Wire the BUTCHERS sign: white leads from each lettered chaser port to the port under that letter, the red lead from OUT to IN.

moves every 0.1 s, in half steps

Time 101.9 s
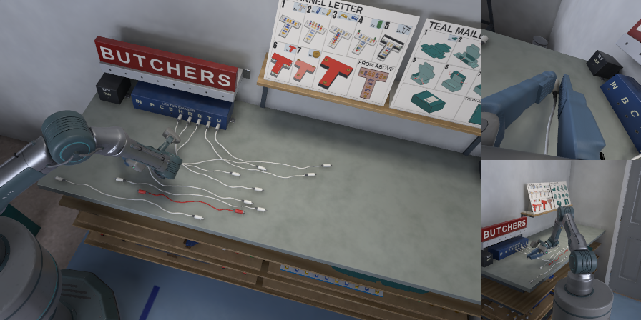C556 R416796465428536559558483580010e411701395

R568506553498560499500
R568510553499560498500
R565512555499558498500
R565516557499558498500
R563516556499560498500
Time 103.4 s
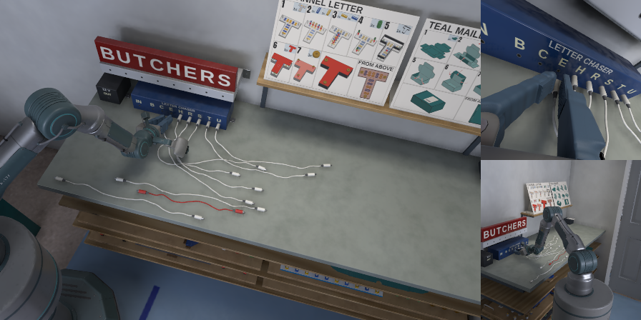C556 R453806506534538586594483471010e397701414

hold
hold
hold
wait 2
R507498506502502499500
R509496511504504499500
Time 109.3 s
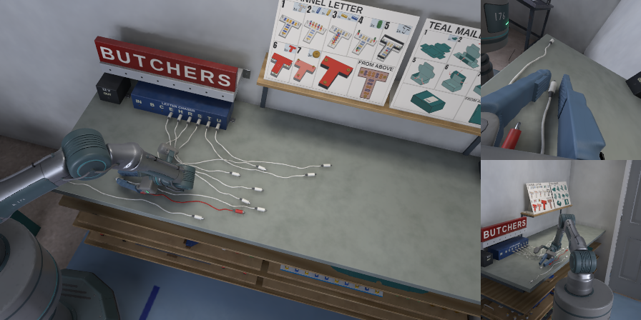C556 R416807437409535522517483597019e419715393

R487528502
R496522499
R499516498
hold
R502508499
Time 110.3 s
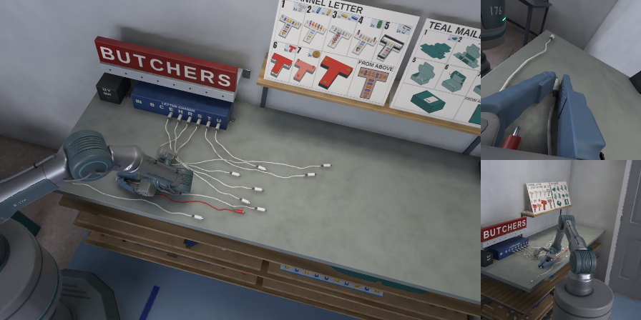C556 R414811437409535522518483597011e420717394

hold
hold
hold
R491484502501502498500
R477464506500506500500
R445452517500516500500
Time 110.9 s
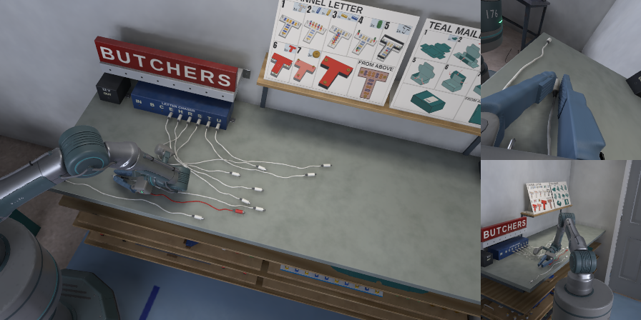C556 R411807438410535525520483596010e418713393

R417460526498526501500
R397466530497534503500
R395470530497538503500
R395472532497542503500
R402474536497542503500
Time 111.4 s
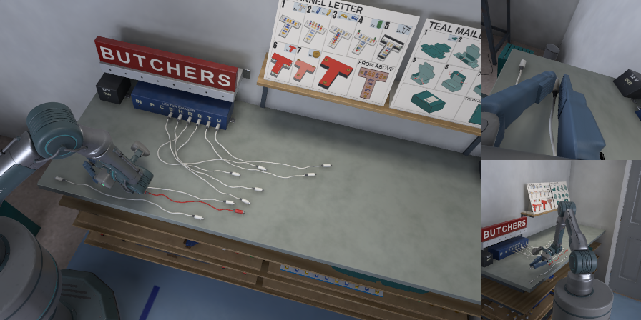C556 R386798446421535551550486586010e407692393

R419472549497542503500
R448468562497540503500
R505472566497540503500
R559480563497542503500
R594488557499542504500
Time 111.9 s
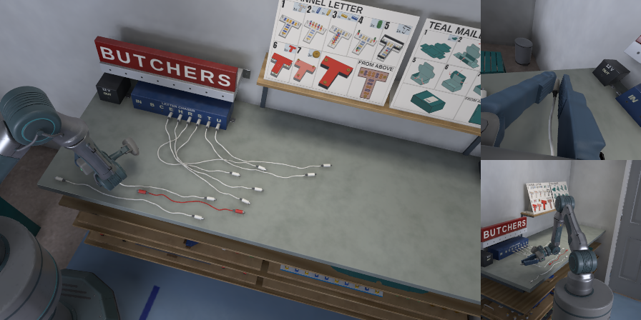C556 R384792462443535574576490564010e396681394

R600492548499542502500
R604496543498544501500
R605496541498544501500
R607496542497544503500
R607496542497544503500
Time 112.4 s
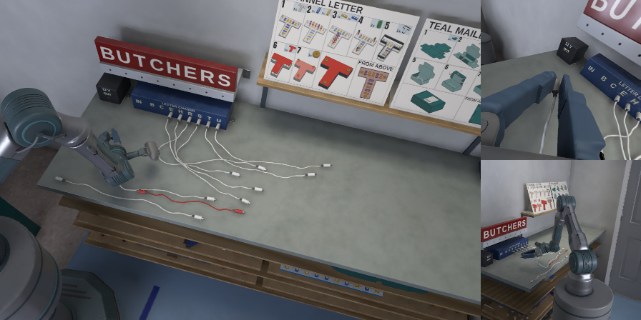C556 R409790473472535589594493533010e397681393

R608498544498544501500
R606502550498542501500
R604512558498542501500
R600520565498544501500
R584534575498544501500
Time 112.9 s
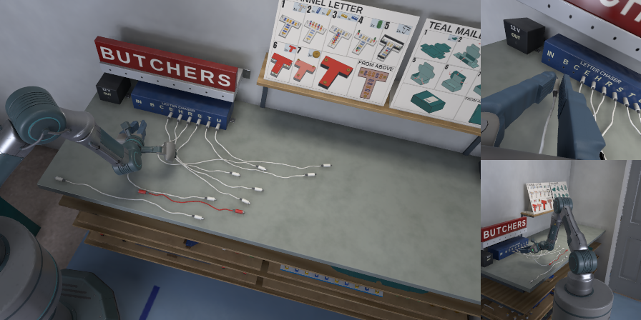C556 R431791485500537593600495502010e397684398

R569546583498542501500
R548556583498538501500
R534558575498532501500
R522550561498524501500
R517538547500516500500
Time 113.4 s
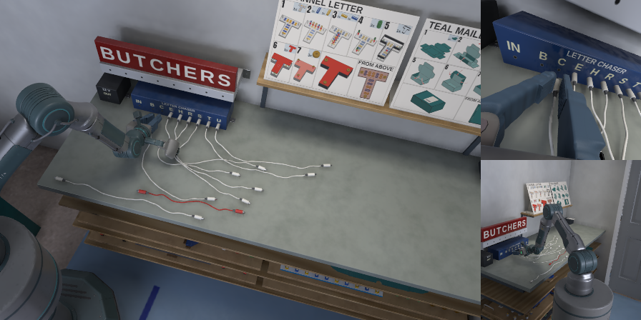C556 R443804506527539588596497472010e394696413

R510522528500508500500
hold
hold
hold
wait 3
R505498504502500499500
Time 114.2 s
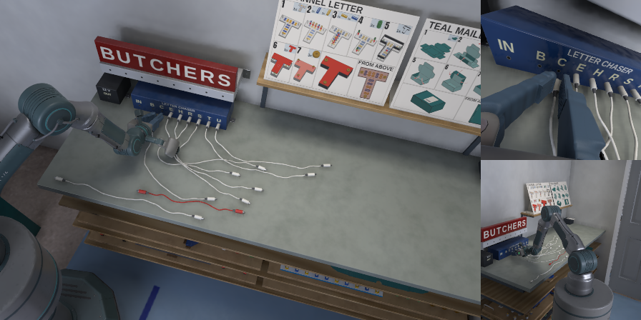C556 R444806508529539587595496470010e393699416

R509496511504500499500
R509498513504500499500
R507500512
R505500512
R503500509
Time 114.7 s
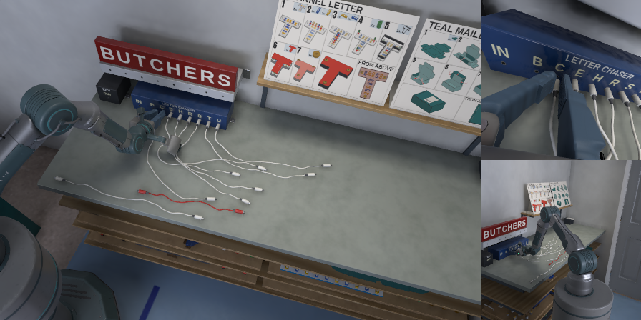C556 R445805512529537588595496470010e393701417

R504502507
R504502507
R503502509
R505500512
R506500514
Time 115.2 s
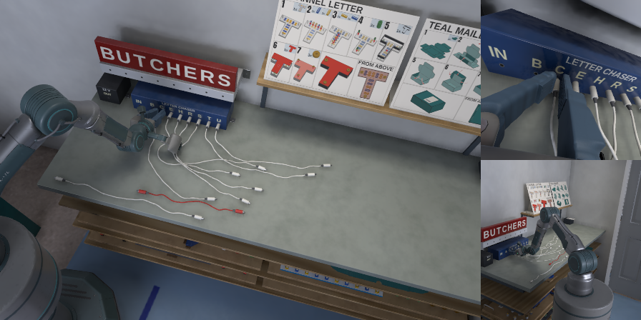C556 R445805513529538588595497470010e393702417

R506500514
R508500517
R507500519
R507500519
hold
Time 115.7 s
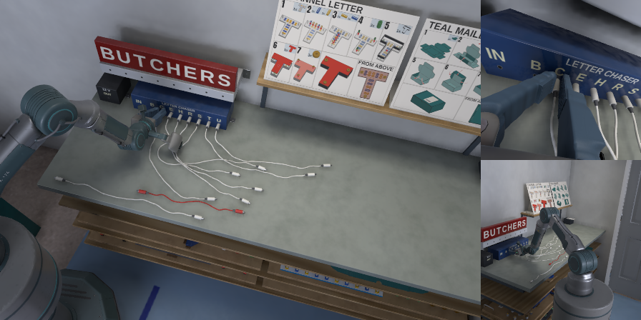C556 R446805514529538588595497470010e393702418

hold
R503500505
R502500499502500499510
R501500496
hold
hold
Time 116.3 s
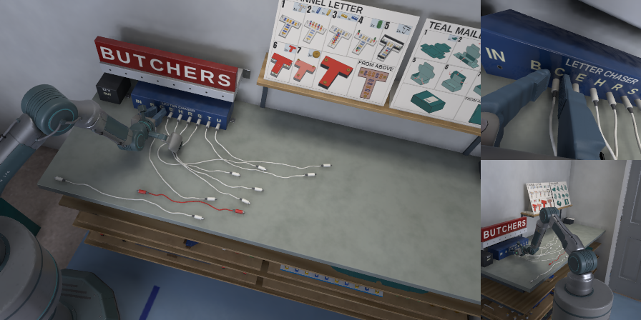C556 R446805514529537588595496470020e393702418

hold
hold
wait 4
R498484485
R498468472
R494448457
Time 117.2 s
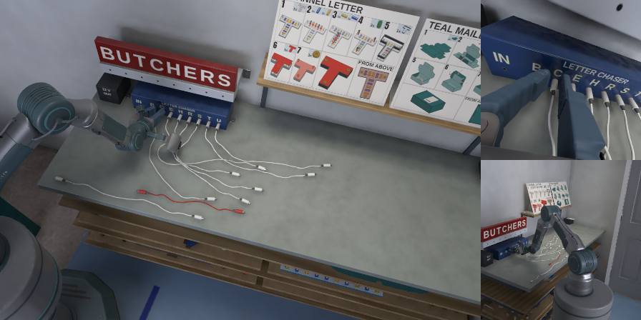C556 R445801511529537588595496470020e393699416

R490442449
R486436440
R486438435
R488444436
R489452445
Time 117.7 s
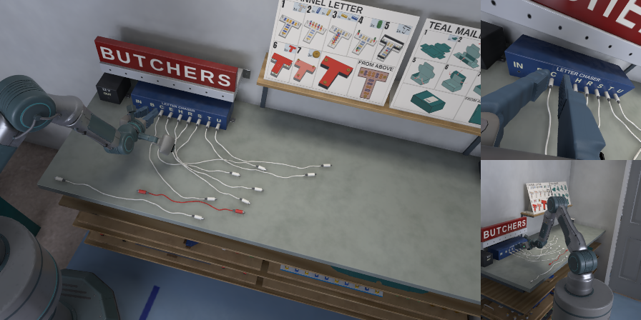C556 R441786496529537588595496470020e389683405

R494472465
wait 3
R502500499
hold
hold
R502500499
hold
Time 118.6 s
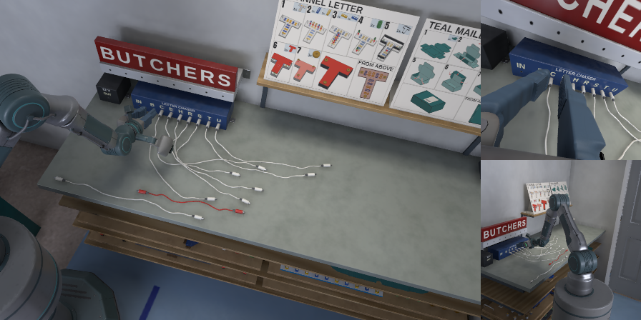C556 R441783494529537588595496470020e387679402

hold
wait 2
R501504496499500504500
R500508492496498507500
R498514487493498510500
R497520480488496511500
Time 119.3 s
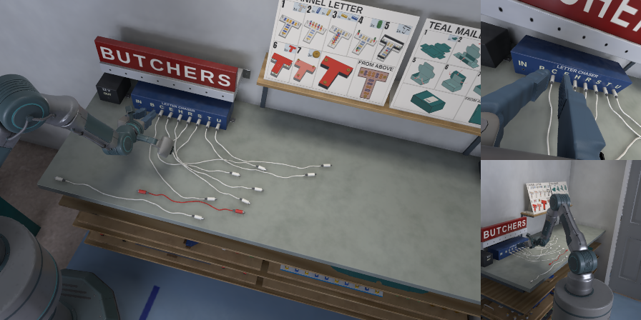C556 R441784493527540587596499471020e388678401

R497526474483496516500
R503530463478498517500
R508532452474500517500
R516534438470504516500
R530534426466508515500
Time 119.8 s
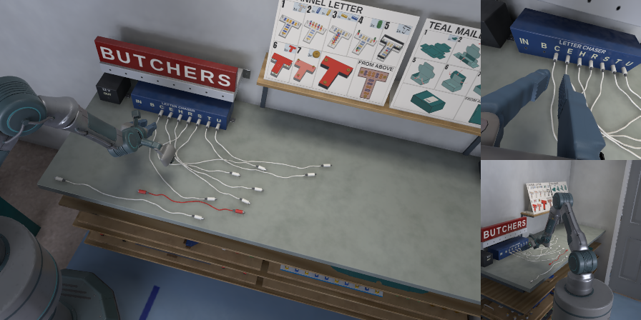C556 R442792481520562576595507470020e388676396

R549534406463516512500
R573528386460528509500
R596518364462540503500
R617506345464552496500
R632492328468560488500
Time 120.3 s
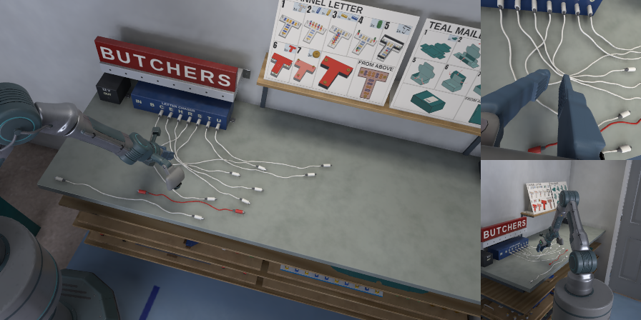C556 R461797454533581549584499445020e390672387

R639474318475566480500
R636458313483570474500
R628442315489570467500
R619428324495566461500
R607418336500558458500
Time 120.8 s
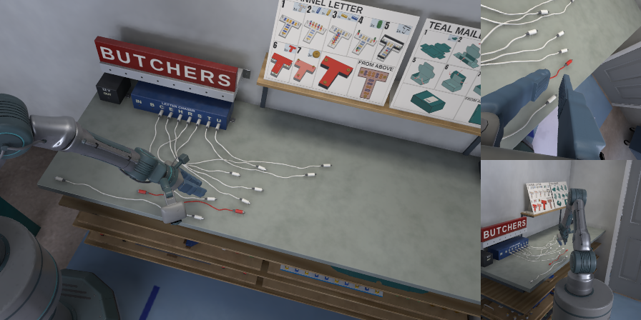C556 R493784409567573510538477411020e392668376

R592412352504552457500
R576412368509544457500
R560416388510536459500
R546422407509528463500
R536434427507522469500
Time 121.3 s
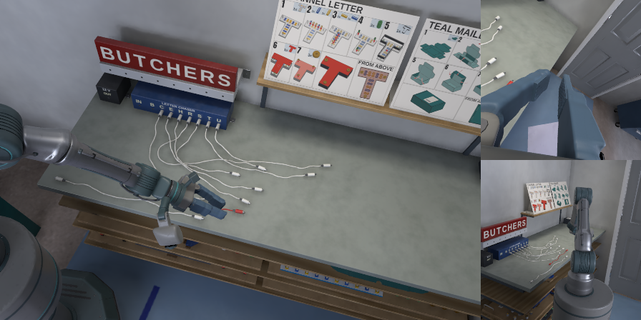C556 R512760377589544486495479402020e391665367

R527452445505516474500
R517468463505510483500
R508484479
hold
hold
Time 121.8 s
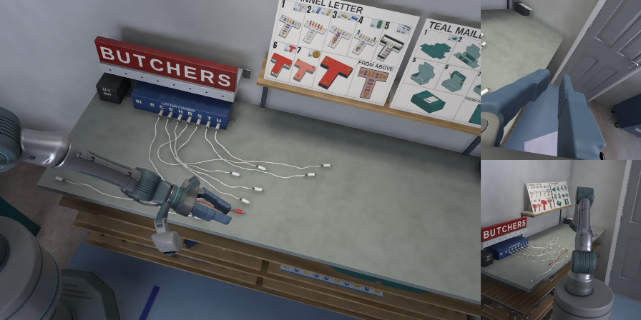C556 R515753371592536481487483402020e391664364

hold
hold
hold
R501506496
hold
R501506496
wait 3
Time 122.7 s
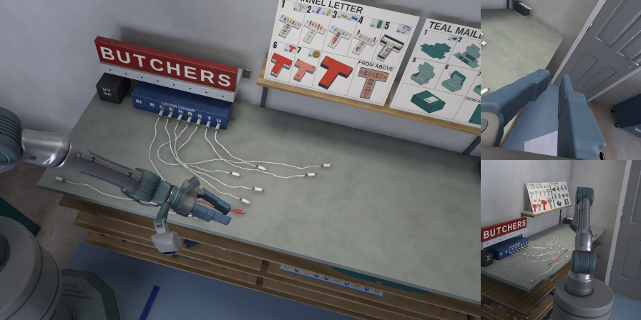C556 R514754371592536481487482402020e391665365

R504522514
R505540533
R504562556
R503570568501500498500
R505580576
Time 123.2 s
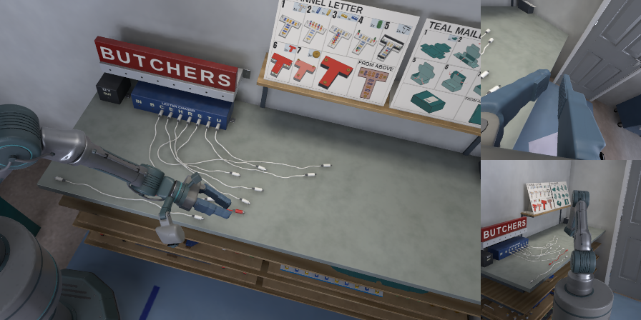C556 R515766382592535481487483402020e397671371

R506582579500500500503
R506584577500500500500
R508586573500500500508
R513590569
R518590559500500500504
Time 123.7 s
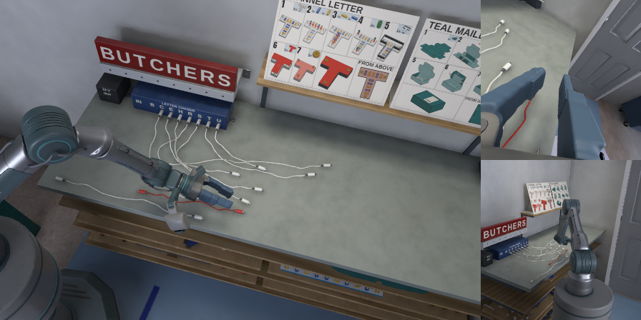C556 R517787401592535480486483403032e407687386

R522590544
R527582529
R527568514
R522550504
R513528498
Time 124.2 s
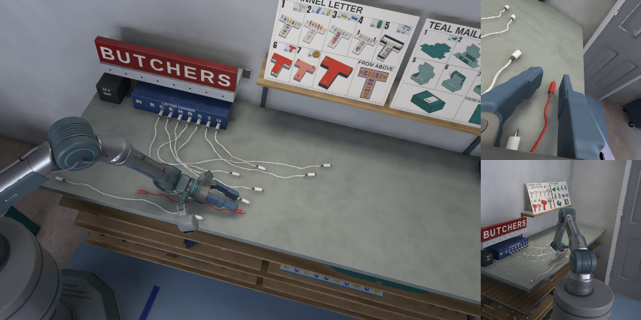C556 R523803407592535480486482403032e414704393

R507512496502498501503
hold
hold
hold
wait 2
R510514495500504500484
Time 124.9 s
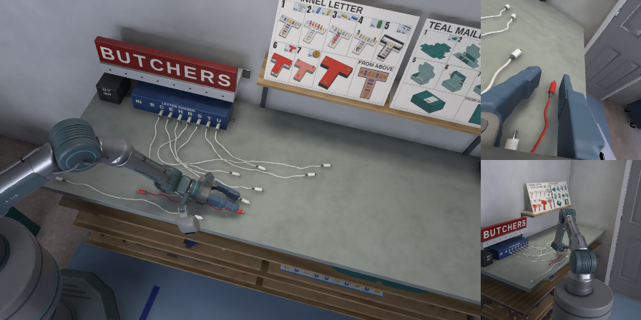C556 R523804407592535481486483402035e415705392

R519524491500508500500
R519532491500508500500
R512526493
R505522497
R502516499
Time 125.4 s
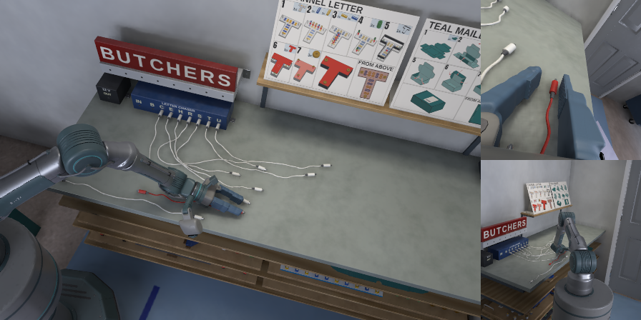C556 R526809406591535477482483403035e417711393

R502514499
R501516496
R502510494498500501480
hold
hold
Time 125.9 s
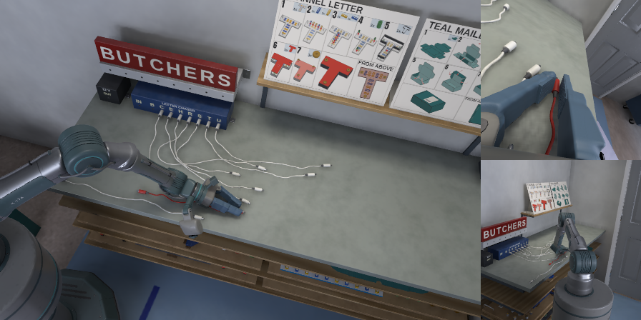C556 R526810406591535477483483403011e418713394

hold
hold
R494476498
R485444500500498500500
R480404505500492500500
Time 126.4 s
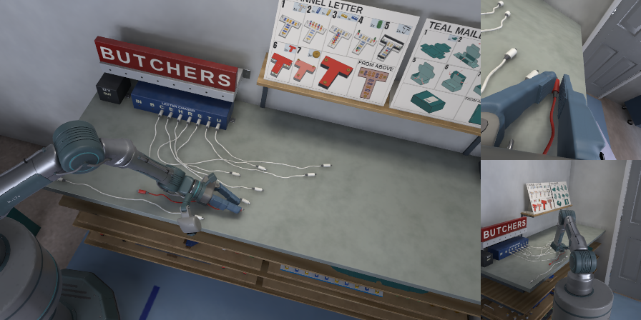C556 R525803406591535478484483403010e416708393

R476388505500488500500
R474372505500486500500
R473366507500484500500
R475362507499482502500
R476360505498482501500
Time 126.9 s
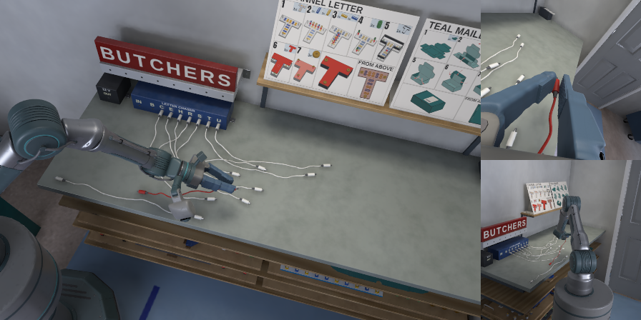C556 R518773408593535490496482402010e402681385

R476360505498482499500
R475362507500480500500
R477362508500480500500
R474362509500480500500
R461368518498480499500
